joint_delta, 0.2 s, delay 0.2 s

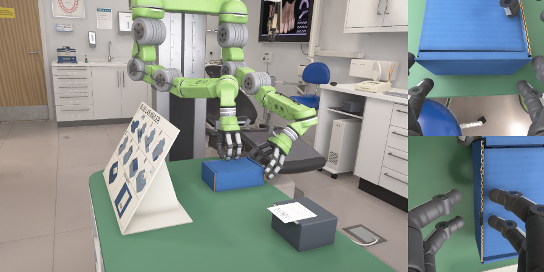R joints -30 -17 85 30 29 -106 62, 498 13 819, 18 0 -98, 98 1 18, 30, tips 19 -23 146, 18 22 147, -18 23 146, -18 -23 147. L joints 10 11 55 13 80 -110 19, 564 104 791, -1 -72 -70, -100 2 -1, 126, tips 18 72 145, 18 -77 144, -18 -62 147, -18 62 148. Torso joints 674. Base. Camera 1536 -490 1216, -90 35 -27, 35 94 3

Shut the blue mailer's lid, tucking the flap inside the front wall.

R501504504486500501498499t500501500i500498500m500500500r500500500 L523502516509524447531500t501502502i500502502m500489499r500511499 B500500500
